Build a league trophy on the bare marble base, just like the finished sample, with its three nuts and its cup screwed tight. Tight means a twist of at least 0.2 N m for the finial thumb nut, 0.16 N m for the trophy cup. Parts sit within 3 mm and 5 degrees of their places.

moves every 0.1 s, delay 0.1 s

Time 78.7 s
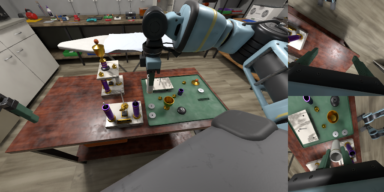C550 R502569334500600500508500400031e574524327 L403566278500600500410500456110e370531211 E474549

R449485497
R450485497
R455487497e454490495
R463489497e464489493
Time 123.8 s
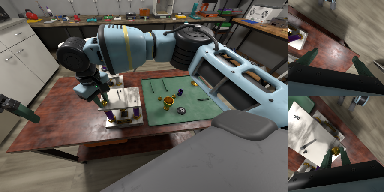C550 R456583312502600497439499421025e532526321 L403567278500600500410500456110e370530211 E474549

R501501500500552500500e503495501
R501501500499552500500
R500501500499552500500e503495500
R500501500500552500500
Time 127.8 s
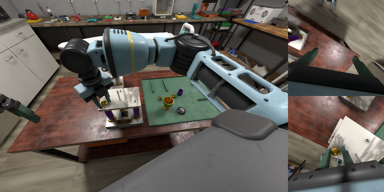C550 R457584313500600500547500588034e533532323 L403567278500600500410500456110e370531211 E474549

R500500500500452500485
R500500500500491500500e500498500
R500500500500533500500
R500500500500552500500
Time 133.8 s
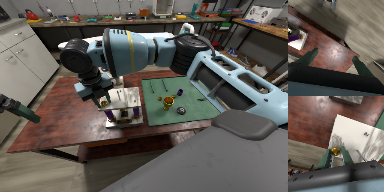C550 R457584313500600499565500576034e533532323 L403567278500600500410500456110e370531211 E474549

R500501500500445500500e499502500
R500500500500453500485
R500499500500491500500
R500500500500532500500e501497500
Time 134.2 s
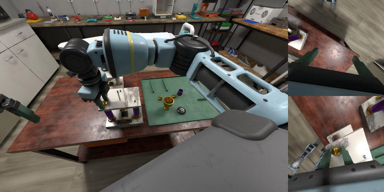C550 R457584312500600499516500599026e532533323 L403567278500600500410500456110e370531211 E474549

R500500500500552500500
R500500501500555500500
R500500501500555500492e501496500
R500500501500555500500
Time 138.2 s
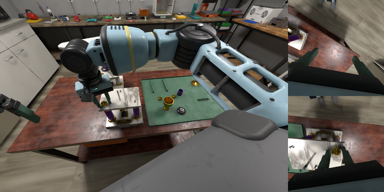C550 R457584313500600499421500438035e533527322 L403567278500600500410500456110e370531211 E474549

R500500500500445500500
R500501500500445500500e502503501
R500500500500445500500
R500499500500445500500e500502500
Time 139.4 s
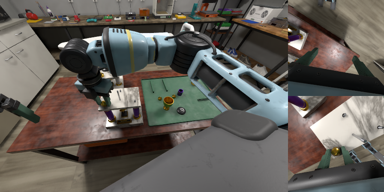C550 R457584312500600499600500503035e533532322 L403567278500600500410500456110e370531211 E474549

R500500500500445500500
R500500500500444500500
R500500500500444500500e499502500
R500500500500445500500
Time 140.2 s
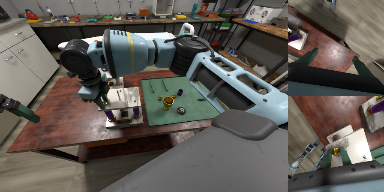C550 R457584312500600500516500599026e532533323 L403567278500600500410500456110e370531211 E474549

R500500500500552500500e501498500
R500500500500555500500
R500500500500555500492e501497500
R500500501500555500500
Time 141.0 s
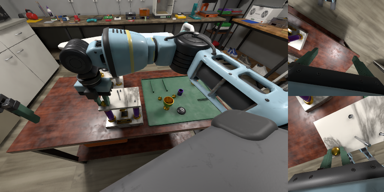C550 R457584312500600499597500478025e533531322 L403567278500600500410500456110e370531211 E474549

R501500501501556500500
R501500501501556500500e501496500
R501500501500555500500
R501500501500555500500e501496500
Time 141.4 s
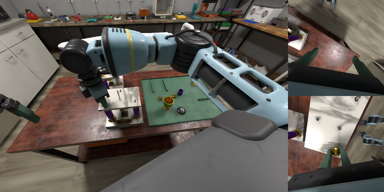C550 R457583312500600500548500412025e533529322 L403567278500600500410500456110e370531211 E474549

R501500501500555500500
R501500500500555499500e500495499
R501500500500555499500
R501500500500555500500e499494499
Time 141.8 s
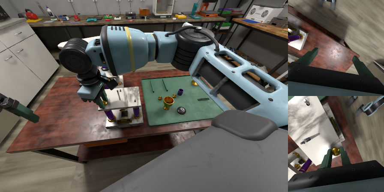C550 R457584312500600500468500405025e533528322 L403567278500600500410500456110e370531211 E474549

R501500500500555500500
R501500500500555500500
R501500500500556500500e501494500
R501500500500555500500
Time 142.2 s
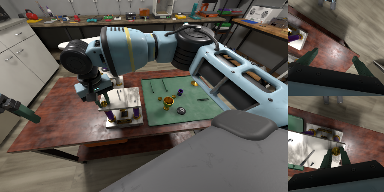C550 R457584312500600500408500461025e533526322 L403567278500600500410500456110e370531211 E474549

R501500500500555500500
R501500500500555500500e500495499
R501500500500555500500
R501500500500555500500e501493499
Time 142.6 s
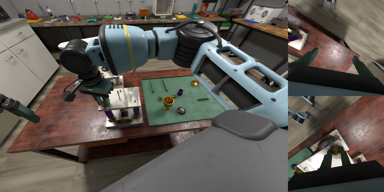C550 R457584312500600499409501542025e533524321 L403567278500600500410500456110e370531211 E474549

R501499500500555500500
R500499500500552500500e501491498
R500499500500532500500
R500499500500511500500
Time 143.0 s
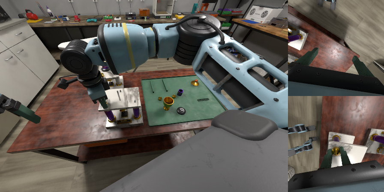C550 R457584312500600499457501590025e533521321 L403567278500600500410500456110e370531211 E474549

hold
hold
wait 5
R500498500500477500514
R500498500500453500509
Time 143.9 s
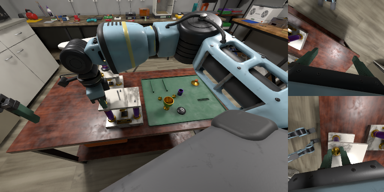C550 R457584312500600499454501589026e533522321 L403567278500600500410500456110e370531211 E474549

R501500500500446500500e500504501
R500501500500445500500
R500500500500444500500
R500500500500445500500e500507502
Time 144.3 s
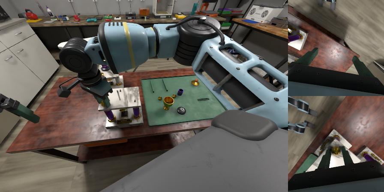C550 R457583312500600499404500527034e533524321 L403567278500600500410500456110e370531211 E474549

R500501500500445500500
R500501500500445500500e500502501
R500501500500445500500
R500499500500445500500
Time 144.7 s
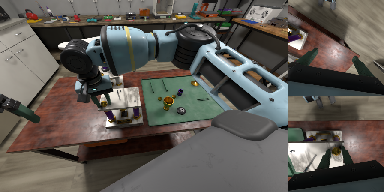C550 R457584312500600499415500447034e533526322 L403567278500600500410500456110e370531211 E474549

R500500500500445500500
R500500500500445500500e499502500
R500500500500445500500
R500500500501445500500
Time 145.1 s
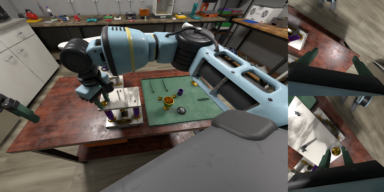C550 R457584312500600499483499401034e533528322 L403567278500600500410500456110e370531211 E474549

R501501500500445500500e499502500
R500500500500445500500
R500500500500445500500
R500501500500445500500
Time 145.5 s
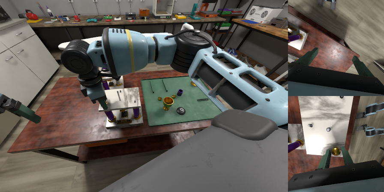C549 R457585313500600499562499421034e533531323 L403568278500600500410500456110e370531211 E474549

R500499500500445500500e499500500
R500500500500445500500
R500500500500445500500
R500500500500445500500e500502500
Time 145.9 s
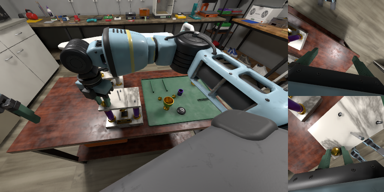C550 R457584312500600499600500493034e533532322 L403567278500600500410500456110e370531211 E474549

R500500500500445500500
R500500500500445500500
R500500500500445501500e502501501
R500500500500445501500
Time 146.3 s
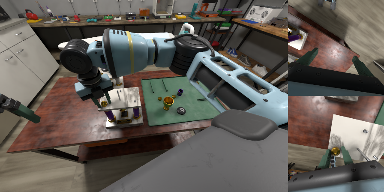C550 R457584312501600499572500569034e533533323 L403567278500600500410500456110e370531211 E474549

R500500500500445500500
R500500500500452500485e500502500
R500500500500491500500
R500500500500531500500
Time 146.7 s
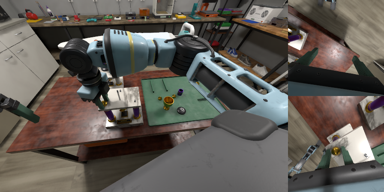C550 R457584312500600499510501600026e533533323 L403567278500600500410500456110e370531211 E474549

R500500500500549500500e501497500
R500500500500553500500
R500500501500553500492
R500500501500553500500e501497500
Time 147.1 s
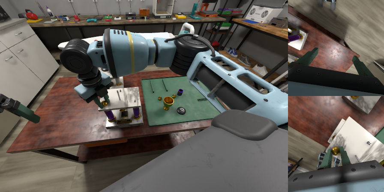C550 R457584312500600499573501568025e533533323 L403567278500600500410500456110e370531211 E474549

R500500501500553500500
R501500501500553500500e501495500
R501500501500553499500
R501500501500553499500
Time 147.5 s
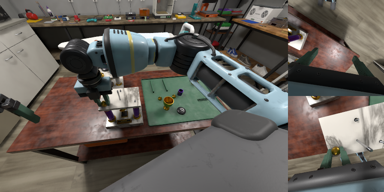C550 R457584312500600499600500495025e533531323 L403567278500600500410500456110e370531211 E474549

R501500501500553500500e501495500
R501500501500553500500
R501500501500552500500
R501500501500552500500
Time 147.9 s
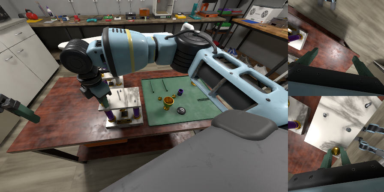C550 R457584312500600499566500425025e533530322 L403567278500600500410500456110e370531211 E474549

R501500500500553500500e501495500
R501500500500553499500
R501500500500553499500
R501500500500553500500e500494499
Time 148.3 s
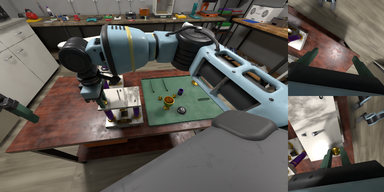C550 R457583312500600500492500400025e533527322 L403566278500600500410500456110e370530211 E474549

R501500500500553500500
R501500500500549500500
R501500500500530500500
R501500500500511500500
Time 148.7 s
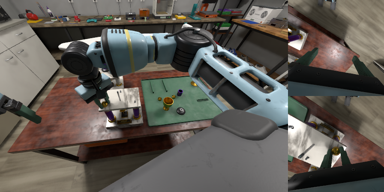C550 R456585313500600500428500431025e533529322 L403568278500600500410500456110e370531211 E474549

hold
hold
R501500500500513500504
R501500500500526500500
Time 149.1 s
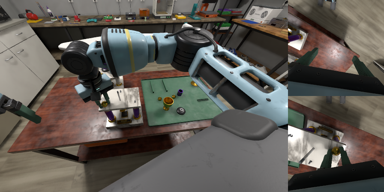C550 R456585313500600500423500436025e533529322 L403568278500600500410500456110e370531211 E474549

R501500500500531500500
R501500500500531500500e501496500
R501500501500531500500
R501499501500532499500
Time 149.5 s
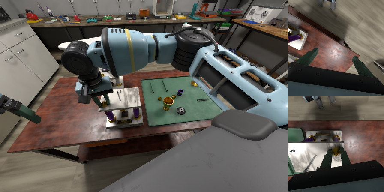C550 R457584312500600500403500476026e533527322 L403567278500600500410500456110e370531211 E474549

R501499501500532499490
R501500501500530500500
R501500501500519500500e502496500
hold
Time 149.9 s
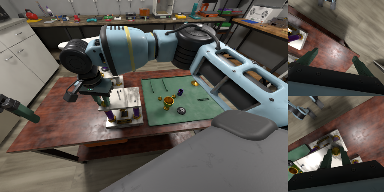C550 R457584312500600499402500520025e533526322 L403567278500600500410500456110e370531211 E474549

hold
hold
R501500500500500500504
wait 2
R501500500500513500500
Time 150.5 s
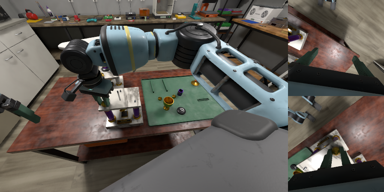C550 R457584312500600499402500522025e533526322 L403567278500600500410500456110e370531211 E474549

R501500500500527500500
R501500500500532499500
R501500501500530499490
R501500500500518500500e500494499
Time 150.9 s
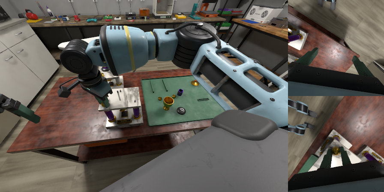C550 R457584313500600499419501559026e533525322 L403567278500600500410500456110e370531211 E474549

R500500500500507500500
hold
hold
hold
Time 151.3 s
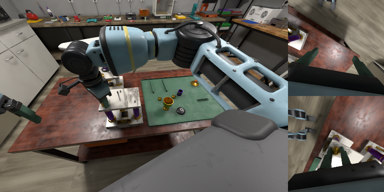C550 R457585313500600499423501564026e533525322 L403568278500600500410500456110e370531211 E474549

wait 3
R500500499
hold
hold
R500500499500512500500
R500500499500524500500
R500500500500529500500
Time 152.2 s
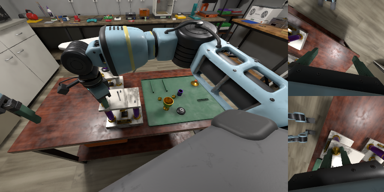C550 R457585313500600500436501577025e532525322 L403568278500600500410500456110e370531211 E474549

R500500500500528500515
R500500500500519500500
hold
hold
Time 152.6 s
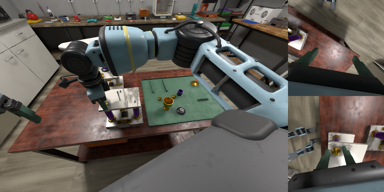C550 R456585313500600500458501591040e532525322 L403568278500600500410500456110e370531211 E474549

R500498500
R500488500
R501475500
R503461502e505479497
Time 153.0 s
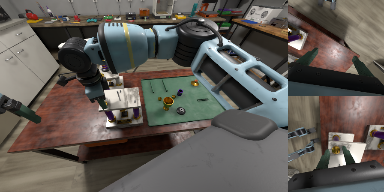C550 R457580313500600500458501591040e533522321 L403568278500600500410500456110e370531211 E474549

R508456504500499500500e509475497
R521466510500496500500
R535483516500494500500
R542501520500493500500
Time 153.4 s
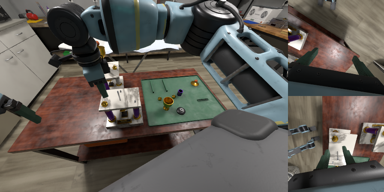C549 R465566317500600500454500589040e542515323 L403568278500600500410500456110e370531212 E474549

R544513521499492500500
R544519521499492499500e544512509
R543520520500493499500e542511506
R543519520500493500500e543511503
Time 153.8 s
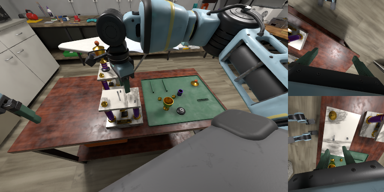C550 R485573326500600499444500583040e561520327 L403568278500600500410500456110e370531211 E474549

R544519521500492500500
R544519521500492500500
R543519520500493499500
R544520521500493499500
